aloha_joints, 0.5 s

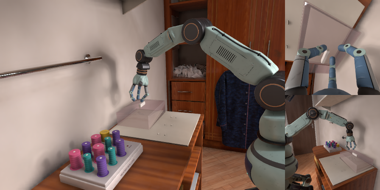R joints 21 37 66 13 56 -21, 613 -201 158, 21 5 -98, 97 -9 20, 36, tips 0 -26 147, 22 13 147, -23 13 147. Torso joints 149. Base. Camera 104 786 486, 42 -87 -27, -91 -42 -7
[0.362, 0.654, 1.154, 0.226, 0.977, -0.370, 0.25, 0.000, -0.026, 0.147, 0.022, 0.013, 0.147, -0.023, 0.013, 0.147, 0.149, 0.000, 0.000, 0.000]

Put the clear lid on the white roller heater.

[0.423, 0.802, 0.896, 0.175, 1.108, -0.476, 0.25, 0.000, -0.026, 0.147, 0.023, 0.013, 0.147, -0.023, 0.013, 0.147, 0.149, 0.000, 0.000, 0.000]
